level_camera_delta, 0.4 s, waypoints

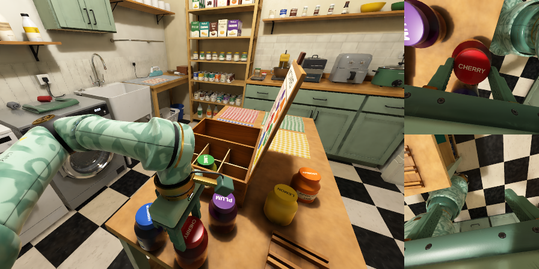R 409 212 -22, -2 100 -5, 91 0 -42, 110. L -29 338 185, 12 99 -5, -43 1 -90, 60. Base. Head 25 30. Camera 448, 0 50 87, 100 0 0

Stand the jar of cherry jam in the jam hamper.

R500500499 L502402504500498500490 B500500500
